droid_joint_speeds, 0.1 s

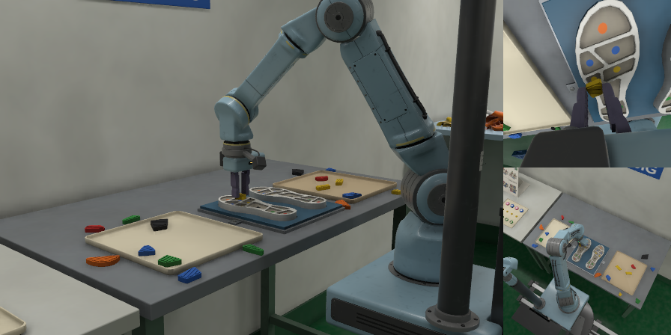R joints -41 24 -26 114 0 53 -4, 471 153 63, 0 -1 -100, -5 -100 1, 21. Torso joints 389. Base. Camera -365 1087 382, 63 -75 -20, -76 -65 0

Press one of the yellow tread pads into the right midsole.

[0.03, 0.06, 0.03, 0.04, 0.08, -0.11, -0.02, 0.85, 0.000, 0.000, 0.000, 0.00]
